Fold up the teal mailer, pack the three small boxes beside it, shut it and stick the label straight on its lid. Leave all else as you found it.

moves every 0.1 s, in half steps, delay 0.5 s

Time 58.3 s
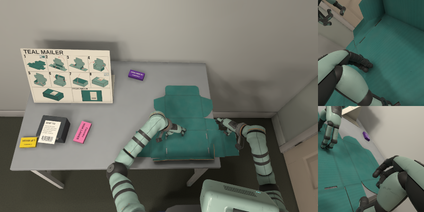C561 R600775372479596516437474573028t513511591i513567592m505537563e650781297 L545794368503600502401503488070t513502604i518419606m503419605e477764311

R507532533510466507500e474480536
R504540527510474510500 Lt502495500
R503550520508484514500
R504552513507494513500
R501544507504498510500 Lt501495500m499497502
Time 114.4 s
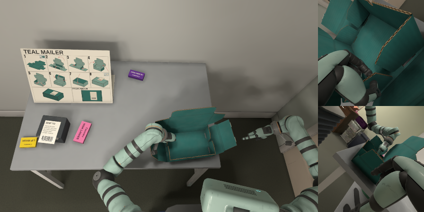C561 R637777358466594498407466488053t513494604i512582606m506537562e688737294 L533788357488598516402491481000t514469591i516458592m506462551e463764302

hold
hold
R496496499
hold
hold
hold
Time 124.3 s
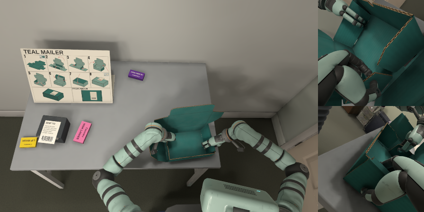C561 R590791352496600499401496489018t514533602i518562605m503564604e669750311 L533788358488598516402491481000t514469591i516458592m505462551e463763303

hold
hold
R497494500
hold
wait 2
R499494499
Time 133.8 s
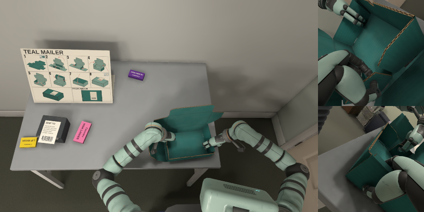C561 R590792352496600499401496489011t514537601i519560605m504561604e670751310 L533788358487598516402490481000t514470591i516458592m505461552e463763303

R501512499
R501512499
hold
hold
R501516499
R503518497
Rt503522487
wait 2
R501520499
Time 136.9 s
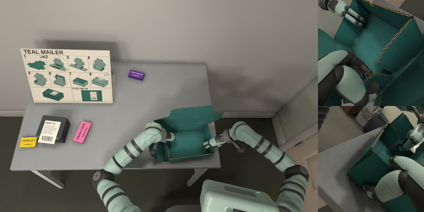C561 R590793352494600500401494489009t514538600i519559604m504561603e670752309 L533788358487598516402490481000t514470591i516459592m505461552e463763303

R501504499502494490500t501509496i499490498m500497500
R499500499502496484500t501506499i499492499m500498501
R499498499503498477500t500504499i499494499m500499500
R499498499503500475500t500503499i499495499
R499500499503500477500t500502499i499496499m500499500
R501502499503500486500t500502499m500500501
Rt500502499i500497500m500501501
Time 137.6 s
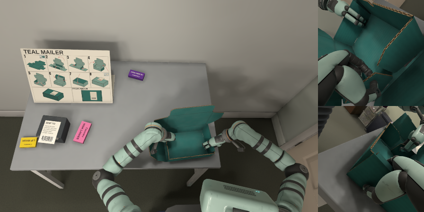C561 R590792352498600500401498487011t514537601i518560605m504561604e669751310 L533788358487598516402490481000t514470591i516459592m505461552e463763303

Ri500497500
Rt500501500i500497500
Rt500504498i500495499m500498499
Rt501514493i500487497m500494498
Rt503524486i499480494m500490497
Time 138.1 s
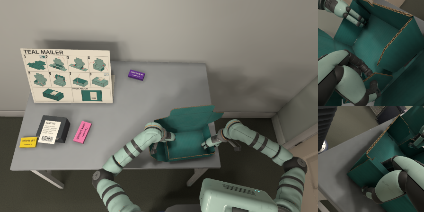C561 R590792352515599502402515487014t514535602i517561604m504563605e666746315 L533788358487598516402490481000t514470591i516459592m505461552e463763303

hold
Rt503523487i499481495m500491498
hold
R499500499t503523487i500481495m500492498
Rt503524486i500481494m500491498
R499506499
R499510499 L499502501
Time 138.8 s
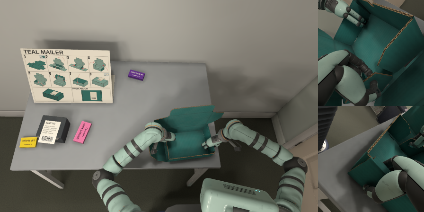C561 R591792352515599502402515487008t514539600i517558604m504560604e666746315 L533788358487598516402490481000t514470591i516459592m505461552e463763303

R501516499t504525484
R501520499
R500524500t504524486i500481493m501492497
R500528500
R501526499
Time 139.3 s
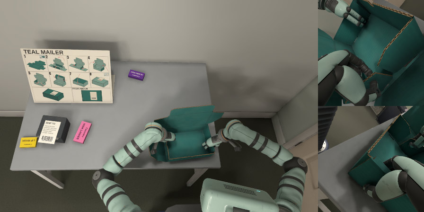C561 R591792352515599503402515487006t513539601i517557604m503558604e666746315 L533788358487598516402490481000t514470591i516459592m505461552e463763303

hold
hold
R504528499
R504532499
hold
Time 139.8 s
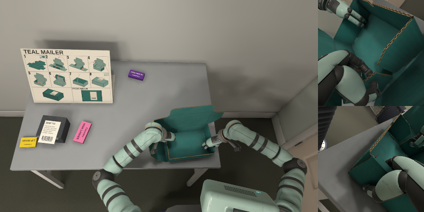C561 R590793352514599503402514487004t514538602i519554603m504555603e666747315 L533788358487598516402490481000t514470591i516459592m505461552e463763303

Ri498485495
hold
hold
R504530499
R504532499
hold
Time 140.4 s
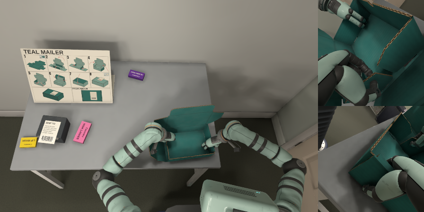C561 R590794352514599503402514487004t513537602i519553603m504554602e666747315 L533788358487598516402490481000t514470591i516459592m505461552e463763303

hold
R508526500496498507500t504522488i500489498m500498500
R510524502496498518500t503519491i500491499m500499501
R508522500497500523500t502516492i500493499m500500501
R507522499497500523500t502514494i500493499
R506522500497500514500t502512494i500493499m500499500
Rt502513495i500494499
Rt502513495i500495499m499500500
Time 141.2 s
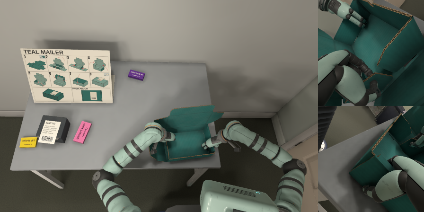C561 R590794352510599502401511487004t513537602i517553602m504554602e666748314 L533788358487598516402490481000t514470591i516459592m505461552e464763303

Rt502513495
Rt502512495i500496499
R507526499
R507532499
hold
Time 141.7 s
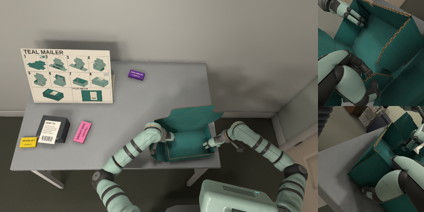C561 R590794352497600500401497487007t513535603i518554604m504555603e669752310 L532788358487598516402491481000t514470591i516459592m505461552e463763303

Rt501512496
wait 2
R504518499499498496500
R501506499502498487500
R500502497502500484500
R497498497502500482500
R497498497502500487500
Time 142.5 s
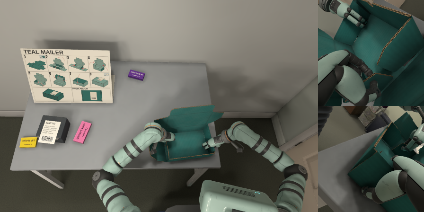C561 R590794352496600500401496487008t513534603i518553603m503555603e669752310 L532788358487598516402491481000t514470591i516459592m505461552e464763303

Ri500493499m501498500
Rt501512495
hold
Rt502516493i499491498m500497499
Rt504525486i499485494m500493497
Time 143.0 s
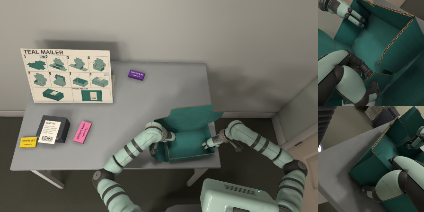C561 R590794352508600501401508486008t513536603i518555604m503557604e667748314 L533788358487598516402490481000t514470591i516459592m505461552e463763303

Rt505529483i499482493m500492497
Rt505529483
hold
Ri500483493
hold
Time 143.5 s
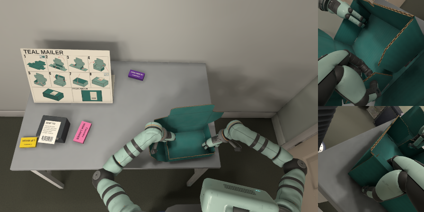C561 R590794352510600501401510487006t513536603i517554604m504555604e667748314 L533788358487598516402490481000t514470591i516459592m505461552e463763303

L499498499
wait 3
R500504497 Lt503481487i503515488
R500506497 Lt501491495i501507495
R500510497 Lt500501500i500500501m500500501
R500512497 Li500499500m500500501
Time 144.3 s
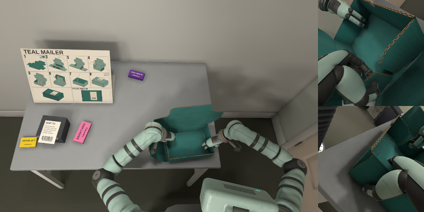C561 R590794352510600501401510486004t513537603i518553604m504554603e667748314 L533787358487598515402490481000t514470591i516459592m505461552e463763303

R501512499 Lt500502500i499498501m500499500
Lt500502499i499497500m500500499
L500500500t500504499i499495500m500501500
L499502501t500509499i499488499m500502504
L499498501t500510499i499486499m500502508
L500494500t500508500i499489499m500501509
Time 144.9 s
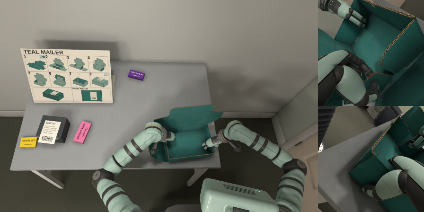C561 R590794352509600502401510487003t513537603i518552603m504554603e667748314 L533787358487598516402490481000t514471592i516458593m505461553e463763303

L500486500t500503500
L500478500t500499500
L500464500
L506456500499498499500t500498500
L538466507499494493500
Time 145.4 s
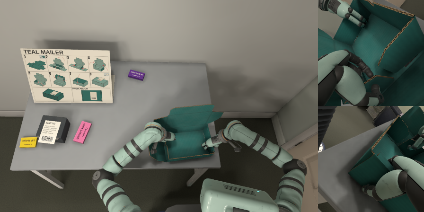C561 R590794352509600501401509487003t513537603i518552603m504554603e667748314 L533788358487598515402490481012t514479591i515447592m505463556e463763303

L573482512497488486500
L593488515496484482500m500500501e566518530
L600486517496482482500e575520531
L602488518496482482500e576516526
L602488518497482480500e575514522
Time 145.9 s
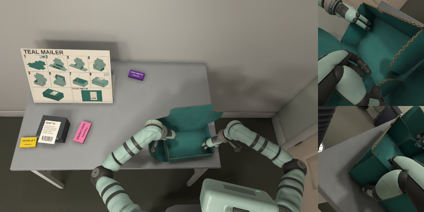C561 R590794352509600501401509487003t513537603i518552603m504554603e667748314 L533780358488598515402491480016t514481590i514441591m505463562e462759306

L596488515497482480500e572514516
L588492512497484483500e569514511
L571500512499486484500
L554510509499490487500
R500512497 L528508503500494494500
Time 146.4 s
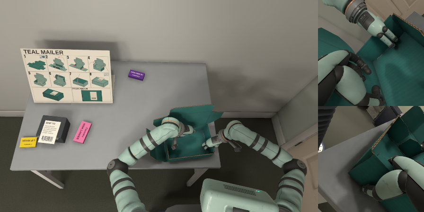C561 R590794352509600501401509487003t513537603i518552603m504554603e667748314 L558777362501600510406504466015t514480591i514441591m505463563e480761314

hold
L500498500501500499500
hold
hold
hold
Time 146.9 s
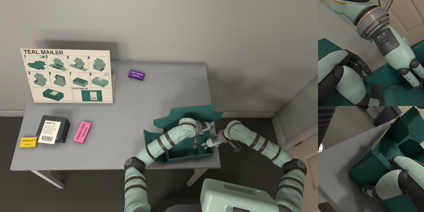C561 R590794352509600501401509487003t513537603i518552603m504554603e667748314 L581777366514599508413516453015t514480591i514441591m505463563e496765316

hold
hold
L496498499
hold
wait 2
L500498500e489484508
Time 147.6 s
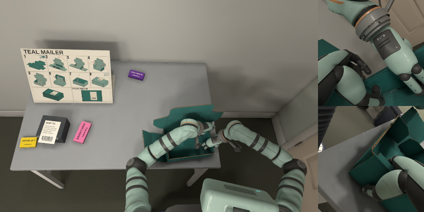C561 R590794352509600501401509487003t513537603i518552603m504554603e667748314 L582777366515599509414517453015t514480591i514441591m505463563e497765316

Le467456524
L499498499e457434531
Le460424531
L499498499499500499500e469418528
Le477418525
Le487424521
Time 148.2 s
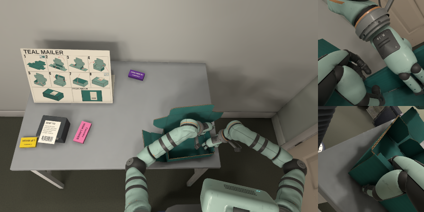C561 R590794352509600501401509487003t513537603i518552603m504554603e667748314 L582777366515599509414517453015t514480591i514441591m505463563e496764317

hold
hold
hold
L499508499
L499516499e500506500
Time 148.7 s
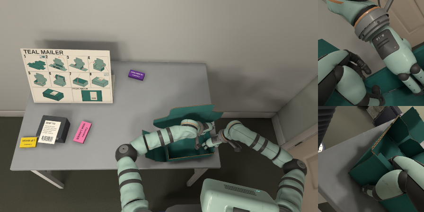C561 R590794352509600502401509487003t513537603i518552603m504554603e666748314 L582777366515598509414517452015t514480591i514441591m505463563e486743325

L499518499
L499516499
L499518499
L499522499
L499524499i499500504
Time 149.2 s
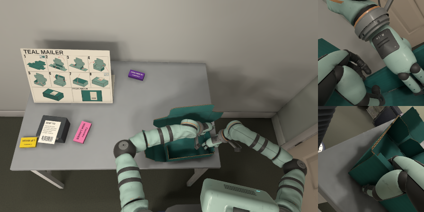C561 R590794352509600501401509487003t513537603i518552603m504554603e667748314 L581778366515598509414517452015t514480591i514441591m505463563e485738326

L497524497
L497524497i499500506
Li499500507
hold
Li498500508
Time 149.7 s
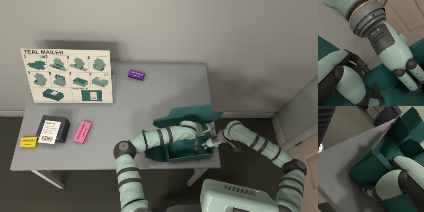C561 R590794352509600502401509487003t513537603i518552603m504554603e666748314 L582780366516598509414519452015t514480591i515441588m505463563e485739326

hold
L496532499i498499508
L496536499
Li498499508
hold
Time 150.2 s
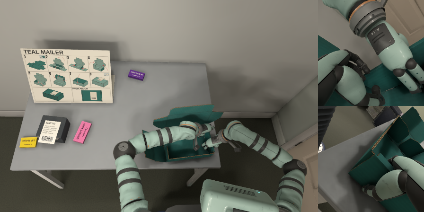C561 R590794352509600502401509487003t513537603i518552603m504554603e666748314 L582780366517598509414520452015t514480591i514441588m505463563e485740326

hold
R501510499t503523487i499488496m500496499
R501506499t502519491i499491498m500498500 L499538499
R500504500t502516493i499493499m500499500 Li499499508
R500504500t502513494i500494499
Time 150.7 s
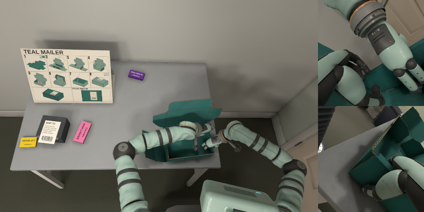C561 R590794352509600502401509487003t513537603i518552603m504554603e666748314 L582780366518598510414520453015t514480591i514441589m505463563e485740326

Rt502512495i500495499m500499500
Rt502511495i500496499
Rt502510496i500497499m500500499
Rt502509497
Rt501507498i500498500m500501500
R500502500t500502499i500499500m500499500 Li498499508
R501498499t500499500i500500501m500500501
